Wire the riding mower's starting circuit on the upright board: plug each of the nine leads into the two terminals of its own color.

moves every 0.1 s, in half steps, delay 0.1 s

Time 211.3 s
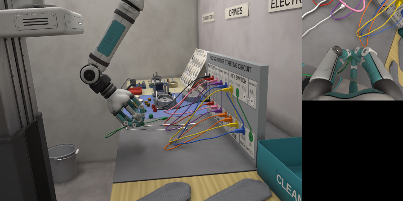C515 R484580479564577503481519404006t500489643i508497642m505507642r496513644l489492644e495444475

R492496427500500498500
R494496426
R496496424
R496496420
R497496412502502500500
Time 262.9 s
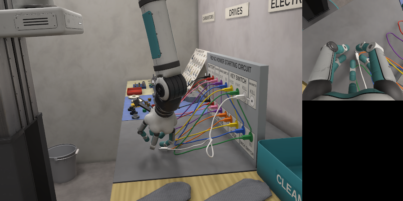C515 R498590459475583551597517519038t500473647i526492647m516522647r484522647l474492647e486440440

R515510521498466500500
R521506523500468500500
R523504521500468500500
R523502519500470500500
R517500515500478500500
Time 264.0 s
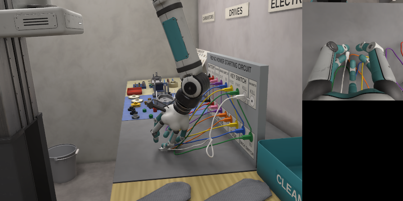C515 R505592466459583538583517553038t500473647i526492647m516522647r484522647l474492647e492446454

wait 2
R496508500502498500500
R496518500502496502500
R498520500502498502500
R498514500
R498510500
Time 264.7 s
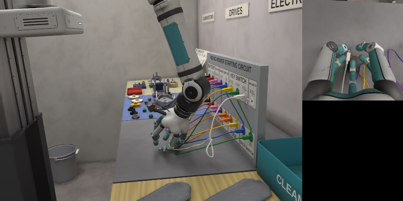C515 R505595466457582538582518554038t500473647i526492647m516522647r484522647l474492647e492451453

hold
R498500500
hold
hold
R500500500t500502500i498501500m499498500r501498500l502500500
R500502500t500505500i495502500m497496500r503495500l505501500
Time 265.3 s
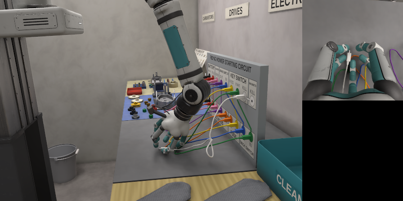C515 R505597466457582538582518554038t500473647i526492647m516522647r484522647l474492647e492452453

R498502500t500505500m497496500
Rt500503500i497501500m499498500r501497500l503501500
Rt500504498i494502497m496495497r504494497l506502497
R494498502t500509496i488504494m492490494r508489494l512505494
R486496505500498500500t500513494i483505491m489485491r511484490l518507491
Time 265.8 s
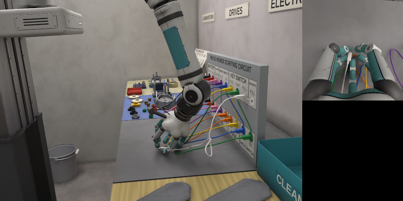C515 R505597466457582538582518554025t500480646i519494645m512516646r488517646l480492646e492452453

R477494511502496502500t500510495l515507491
R471498514502496502500t500494504i508497505m505507505r494502503l495502503
R469502514502496500500t500492504r492504504l492502504
R473504511m506508505r491504504l491502504
R482506507r494501502l494503502
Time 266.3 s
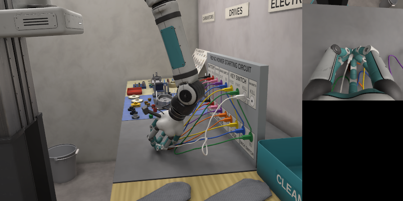C515 R498597469455581538580518557022t500481646i517494646m510514646r489517647l481492647e492451455

R490504503r496500501
R494502502l497503501
R494502502500500502500
Rr497499500l498502500
Rl498502500
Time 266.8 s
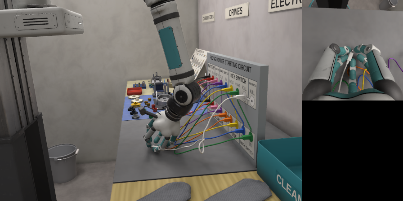C515 R497598470455581538580518557026t500480646i519493647m512516647r487518647l479494647e492450455

Rt500501500i498501500m499499500r500497500l500501500
R496504502t500505500i495502500m497496500r503495500l501500500
R496506502
Rt500502499i496502498m498497498r502496498l504502498
R496498500t500509495i486505492m492488492r508486492l515507493
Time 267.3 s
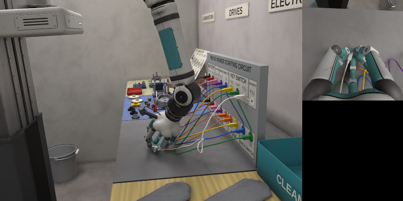C515 R497598470455581538580518557017t500484646i515495647m509513646r491516647l482492646e492451455

R498482500t500516491i478507485m486481485r513479485l524510486
R500464500t500518489i476508483m485480483r515476481l527512482
R498446500t500512492i482506487m490485487r511479484l520512485
R498438500t500510494i486505490m492488491r509481487l517511488
R498456500t500504498i493503496m496494496r504488493l510508493
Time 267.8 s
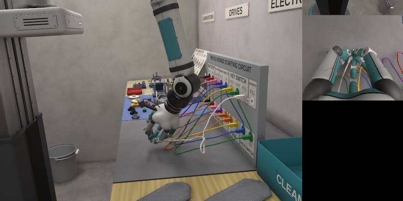C515 R497588470455581538580518557006t500490643i508497642m504507642r495513645l489492645e492441455

Ri494502496m497494497r503488494l509508494
Rt500503498i494502496m497495497r503489494l508508494
Rt500503498i495502497m497495497r503489494l507507495
Rt500502499i496502498m498496498r502490495l507507496
Rm498497498l506507496
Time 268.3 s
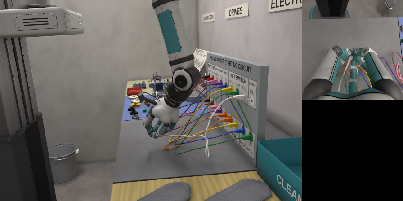C515 R497586470455581538580518557008t500488644i509496643m505508643r495514645l488492645e492439455

hold
R498494496500504500500t500507496i489504493m494491494r506485491l513509491
R499486490500514500500t500514491i481507486m489485487r511478484l521512484
R499478486502526500500i481507485m489484486r512477483l522512483
R499472482502534500500
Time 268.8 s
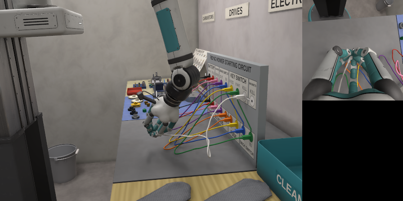C515 R497583468459581543586518548006t500489643i507497643m504507642r495513645l489491645e490437452

R499468480502536500500t500510493i485505488m491487489r509481486l518512486
R497468480502536502500i485505489l518512487
R497470482502536502500t500511493l518512486
R499470482502536500500i484506488r509480486
R499470480502536500500
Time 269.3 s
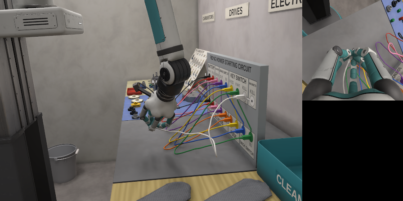C515 R497575463476580555597518516006t500489643i507497643m504507642r495513645l488491645e485428442

R499470480502536500500
R499470480502536500500
R499474478502536500500
R503476476502536500500
R503478474502534500500
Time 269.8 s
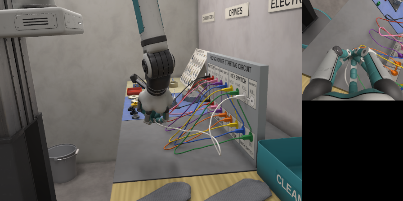C515 R499568457496579562597519483006t500489643i507497643m504507642r495513645l488491645e478421434

R503478474502534500500
R503480474502536500500
R505480474502536500500
R505478474502536498500
R505478474500536498500
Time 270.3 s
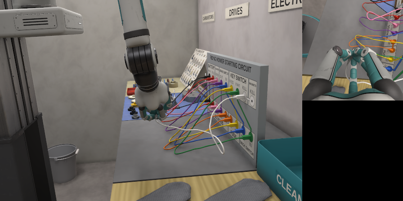C515 R501562450517577561585519452006t500489643i507497643m504507642r495513645l488491645e471415427

R503480476500536500500
R503480476502536500500
R505478476502536498500l518513486
R509478476500536498500
R515476477500536498500
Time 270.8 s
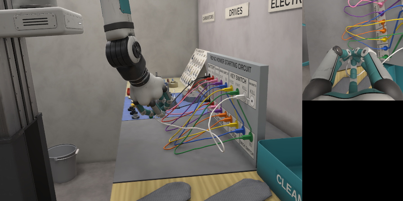C515 R504557443537577552564519425006t500489643i507497643m504507642r495513645l488491645e465409425

R523476479502536498500
R533476484502536498500
R539476486502536498500
R539474484500536498500
R539474482500536498500
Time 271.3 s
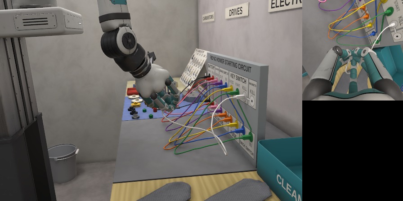C515 R514551437554576537535520408006t500489643i507497643m504507642r495513645l488491645e464404428

R539474484500536498500
R543476486500536498500
R549480489500536496500
R554486495500536496500
R564494501500536496500t500513491i481507485m489484486r511477482l521514483
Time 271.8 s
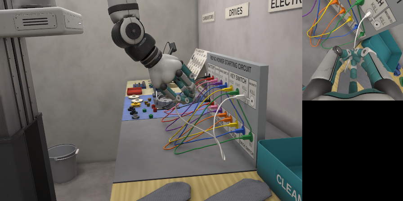C515 R528545433565574517502520402006t500489643i507497643m504507642r495513645l488491645e467400437

R572498504500536496500t500515489i479508482m488482483r513475479l524515480
R576502504500536496500t500513491i481507485m489484486r511478482l521514483
R578506506500532496500t500515490i479507483m488482483r513475480l524515480
R580514508500522496500t500517488i476508480m486480480r514473477l526516477
R578520508500512498500
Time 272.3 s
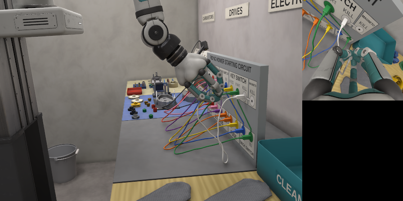C515 R550547434569572498474522406005t500490643i507497642m504507642r495513645l489491645e477405448

R572518506
R556510505498502500500m486480481r514474477l526515477
R534502502
R516498501t500514490i479507483m488482484r513476480l524514480
Rt500510493i485506488m491487489r509481486l518512486
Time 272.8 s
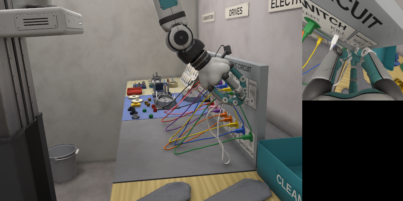C515 R563550436569572495472521406005t500490643i507497642m504506642r496513645l489491645e482411452

R498498500
hold
hold
Rt500511494
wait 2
R502498500
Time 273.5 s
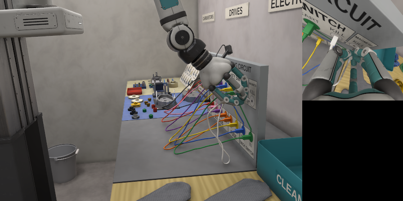C515 R563550436569572495472521406005t500490643i508497642m504507642r495513645l489491645e482411452

R506498502i484506489
R508498502t500510493m491487490
R508498500i485505489r509481486
R508498500m492488490l518512487
R506498500r509481487
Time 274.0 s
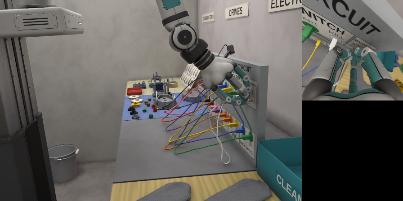C515 R566550436569572495472521406005t500490643i508497643m504507642r495513645l489491645e483412452

R504498500t500511493i483506487m490486488r511479485l520512485
Rt500514491i480507484m489483485r513477481l523513482
Rt500516489i477508481m487481482r514474478l525514479
Rt500517488i476508480m486480481r515473477l527515477
Rt500520484i472509474m484476475r517470471l530517471
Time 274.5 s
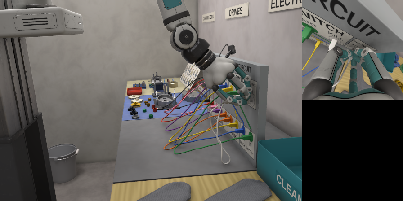C515 R566551436569572495472521406005t500490643i507497642m504507642r495513645l489491645e483412452

R504498500t500523481i469510469m482474470r519467466l534518466
R506498500500498496500i468511468m481473469r519467465l534518465
R508498500l534519465
R510500501500500494500
R512500501
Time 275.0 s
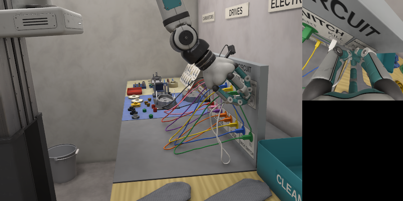C515 R566551436570572496473521406003t500492642i507498642m504506642r495512644l489491644e483413452

R514500501500500494500
R516500501500500494500
R518500499
R520500499
R522500501
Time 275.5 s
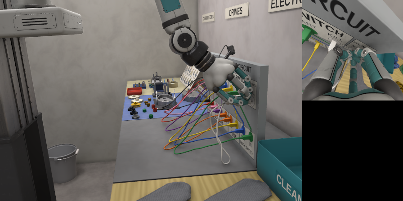C515 R567551436572569496473523406003t500492642i507498642m503506641r495512644l489491644e483414452

R524500501
R526500499500500494500
R518498499501500484500
R512498499499498476500
R510496499499500482500
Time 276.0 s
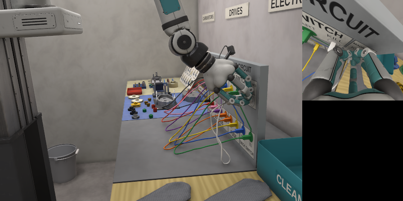C515 R568551436575566496474524407003t500492642i506498642m503507641r495512644l489491644e484416451

R508496500500500492500
R508494500
hold
hold
R504494500t500518485i472509473m484476474r518470470l531516470
R498494500t500505495i488503489m494490490r508484486l516510486
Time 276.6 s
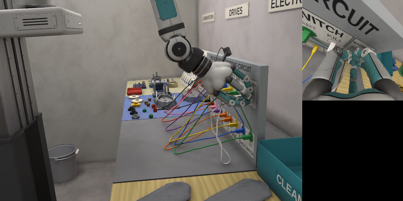C515 R568551436579561497476526407003t500492642i507498642m503506641r495512644l489491644e484417450

Rt500488503i510496502m507508502r494502499l495502499
Rt500482504i518494504m513516505r489510502l486499502
R496492500t500484505i517495505m512515506r489510503l485499503
R496492500i519494506r489509503l485500503
R500490500t500495502i518495506r496504502l494501502
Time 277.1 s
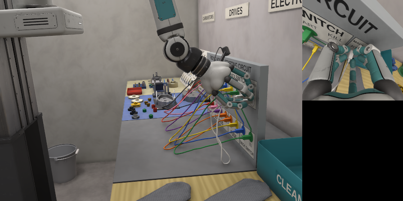C515 R567550436580560497476527407036t500475646i517495643m515520646r484522646l475490646e484417450

R498488500i517495505r499501501l499502501
R488482499t500499500i517494505r501499500l502501500
R478476499i516494504
R466470498
R456466498i505498501
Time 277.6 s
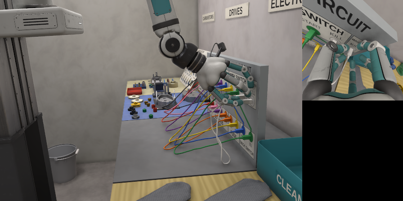C515 R562545436580560497476526407039t500472647i535489648m516522646r483522647l474491647e481411450

R444462501i494502499
R440456507i491503498
R447458523500496504500i491503498
R458464542500494506500
R469468558500494508500
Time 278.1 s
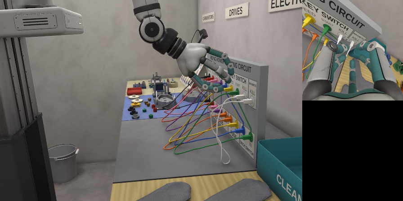C515 R548535440579562498478526406039t500472647i527491647m516522646r483522647l474491647e473398452

R474470569499492510500
R476470573497490512500
R476472573497490512500
R479476563499492510500
R483480549502494508500
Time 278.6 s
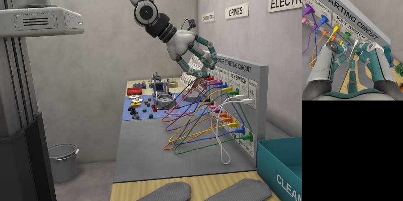C515 R542528459572569503483522404039t500472647i526492647m516522646r483522647l474491647e467387464

R491488526
hold
hold
R498498498
hold
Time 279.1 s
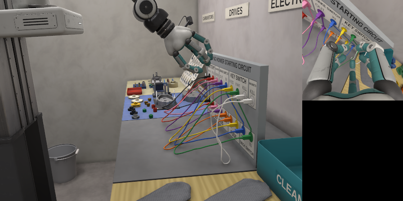C515 R541526463571571504484522404039t500472647i526492647m516522646r483522647l474491647e466385466

hold
hold
hold
hold
hold
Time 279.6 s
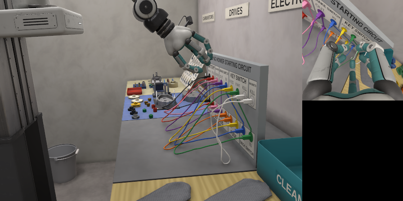C515 R540526463571571504484522404039t500472647i526492647m516522646r483522647l474491647e466385466

hold
hold
hold
hold
hold
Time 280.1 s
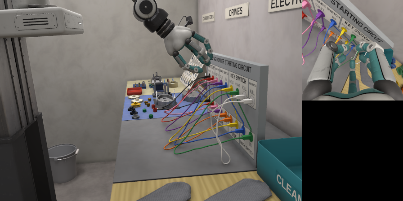C515 R540526463571571504484522404039t500472647i526492647m516522646r483522647l474491647e466385466

done
